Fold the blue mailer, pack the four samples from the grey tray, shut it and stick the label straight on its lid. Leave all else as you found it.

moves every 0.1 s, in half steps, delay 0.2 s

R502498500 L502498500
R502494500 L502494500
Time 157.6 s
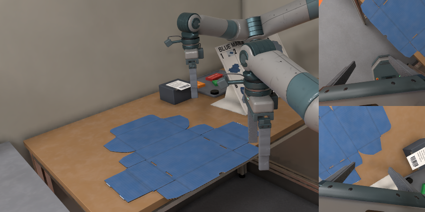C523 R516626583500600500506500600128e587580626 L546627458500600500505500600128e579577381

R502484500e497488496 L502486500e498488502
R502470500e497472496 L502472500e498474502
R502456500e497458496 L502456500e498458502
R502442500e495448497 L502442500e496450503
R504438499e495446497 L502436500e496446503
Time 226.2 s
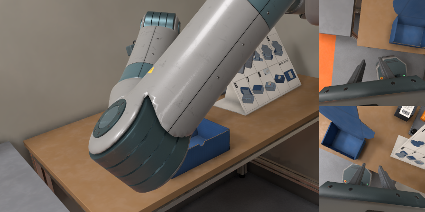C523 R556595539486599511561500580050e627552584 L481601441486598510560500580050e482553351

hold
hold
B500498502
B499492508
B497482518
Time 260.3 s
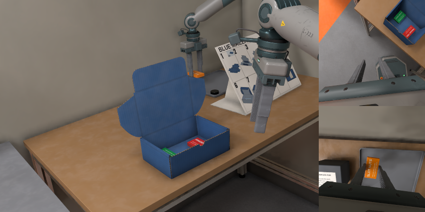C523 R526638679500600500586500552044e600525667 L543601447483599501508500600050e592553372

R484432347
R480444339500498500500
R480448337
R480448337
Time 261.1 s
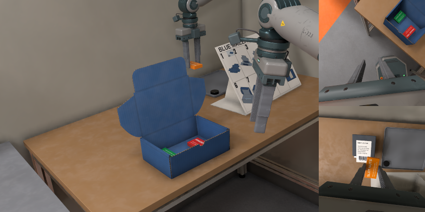C523 R520615633499600501585500553044e594520666 L543601447483598501508500600050e592553372

R525468341
R550478343500496498500e447526457
R573488348e456528460
R583492350e455534454
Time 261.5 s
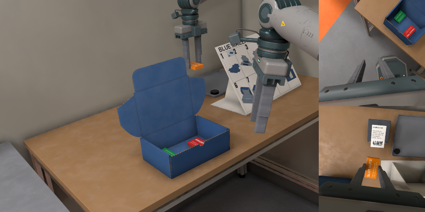C523 R520607602500600501584500554044e581525658 L543601447483598501508500600050e592553372

R586494354e451542444
R586496354498498500500e448550433
R583496352e441554418
R573500352e435556402
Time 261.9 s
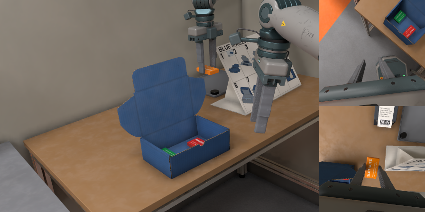C523 R534606576500600501584500555044e573531649 L543601447483598501508500600050e592553372

R537510353500498498500
R489522356
R438532368
R404540381498498500500
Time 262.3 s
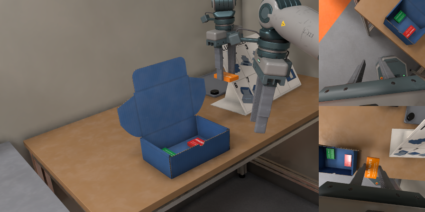C523 R544607550500600500583500556044e561541630 L543601447483598501508500600050e592553372

R385542392498498502500
R378544397e448506378
R376546399e451500374
R379552403499498504500
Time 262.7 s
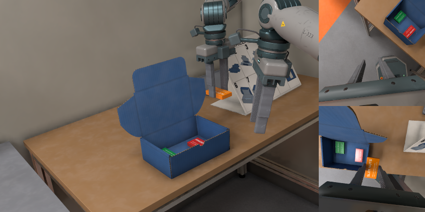C523 R528614529502600501582498557044e550545608 L543601447483598501508500600050e592553372

R395578416
R416606436
R450636463e517546407
R476646485e528552427
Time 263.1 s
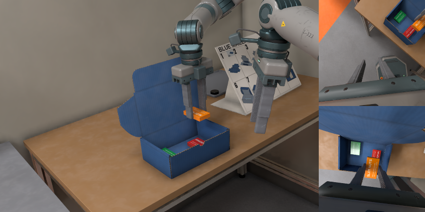C523 R510623514502600501582498557044e545545590 L543601446483598501508500600050e592553372

R492620501e527542452
R499582506
R499548506
R501536506
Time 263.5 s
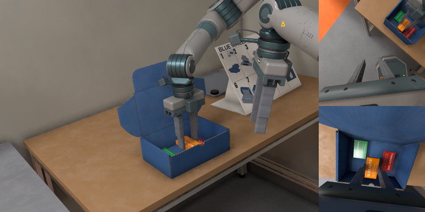C523 R503648509501600500582499557044e549554575 L543601447483598501508500600050e592553372

R501524504
hold
hold
hold
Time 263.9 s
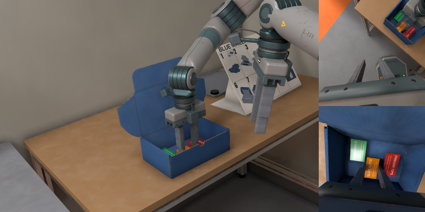C523 R503654509500600500582500557044e551556573 L543601447483598501508500600050e592553372

hold
hold
R503496504
R503496506
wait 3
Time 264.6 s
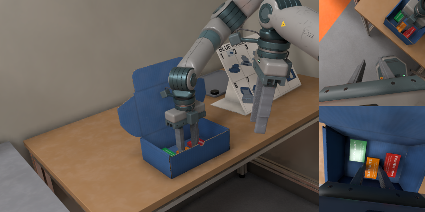C523 R503654510500600500582500557044e551556574 L543601447483598501508500600050e592553372

R502498502500500500515
R502498502500500500510
hold
hold
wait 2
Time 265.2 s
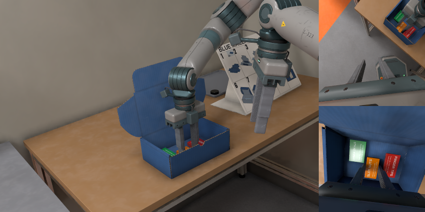C523 R503654510500600500582500557044e551556573 L543601447483598501508500600050e592553372

R502494502
R502452502
R502394502
R507348509500498500500e463442562
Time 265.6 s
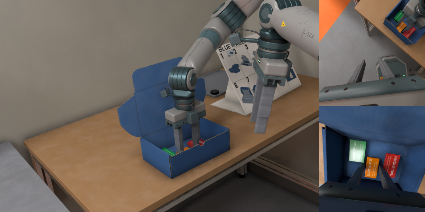C523 R503654510500600500582500557054e551556574 L543601447483598501508500600050e592553372

R517332522500496500500e462434572
R537342545500478498500e469432589
R555356569500458498500e481434608
R572376593502442498500e494436622
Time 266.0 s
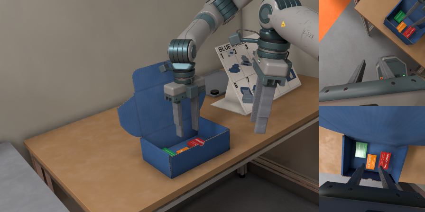C523 R505626512499600500580501560054e545546587 L543601447483598501508500600050e592553372

R584386605502434498500e504434627
R591394612502432498500
R591396614501430496505
R591398614501430496500
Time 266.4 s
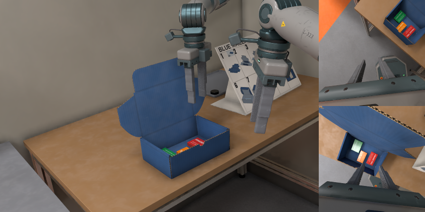C523 R518606528498600500553501585054e545535610 L543601447483598501508500600050e592553372

R589398614501430496500
R577412626502432498500
R557432639502432498500e569426629
R522470652502432498500
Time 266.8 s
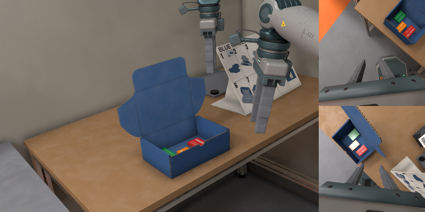C523 R532589548499600499514501599059e552523631 L543601447483598501508500600050e592553372

R489504659501430496500
R461534661502430498500
R449546659502432498505
R444550656502432500500
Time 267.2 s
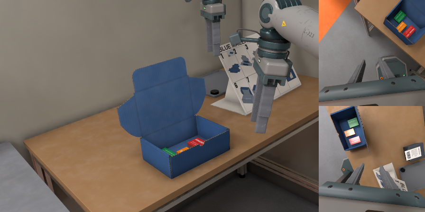C523 R533587574500600499473500596059e568514652 L543601447483598501508500600050e592553372

R442550654502432500500
R444550654500430502500e554488539
R446552653500432502500e543486530
R460560653500432502500
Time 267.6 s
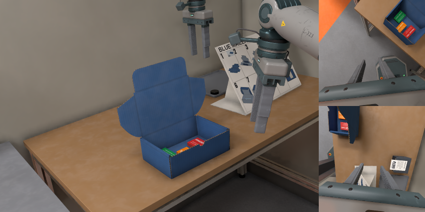C523 R524595598501600500441501581064e578512659 L543601447483598501508500600050e592553372

R481568648500432502503
R524582634503430504500
R567592611503430504496
R599598595503440504500
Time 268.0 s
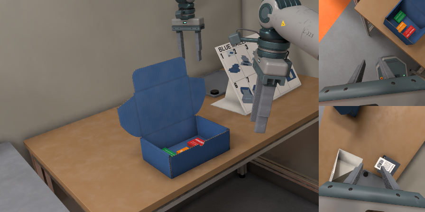C523 R518608627501600499411501546067e588512666 L543601447483598501508500600050e592553372

R613600584500452502500
R608608575500470502500
R596616565
R567590545
